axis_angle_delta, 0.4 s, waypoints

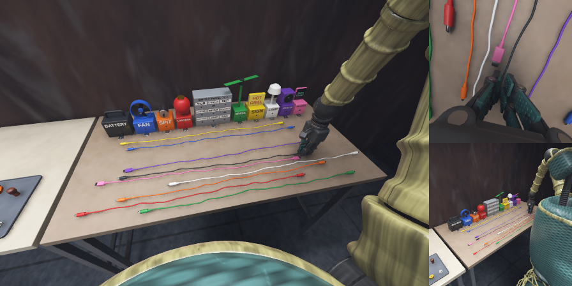R 557 -537 23, 0 -4 -100, 100 -1 0, 11. Base. Head -13 44. Camera 131 -19 590, 70 -16 -70, -22 -98 0

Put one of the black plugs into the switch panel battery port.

position: 4.8 8.7 9.9; rotation: -0.01 0.01 1.00 27.2; gripper: 0.0
base: 0.0 0.0 0.0
